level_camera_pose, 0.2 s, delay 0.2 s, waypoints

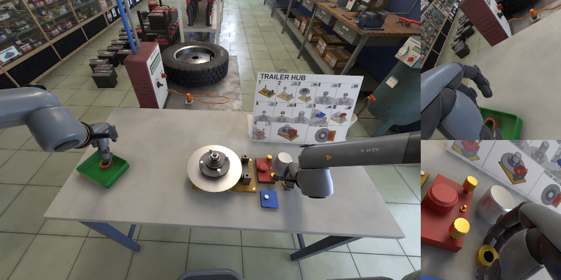R 292 604 315, -1 100 -1, 38 1 92, 28, tips 17 24 123, 26 70 124, 6 69 124, -13 40 61. L -320 443 350, 0 100 1, 29 1 -96, 29, tips 18 -16 108, 27 -78 109, 6 -44 75, -13 -40 66. Head -2 49. Camera 1480, 0 75 66, 100 0 0
R573651329499600499538501592028t500500500i500500500m500500500r500500500 L420611338500600501529501404029t500500500i500500500m500500500r500500500 E500500

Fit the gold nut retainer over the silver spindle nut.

R573648329499600499539501592014t500505499i500497499m500498499r500501499 L420611337499600501529501404029t500501501m500500499
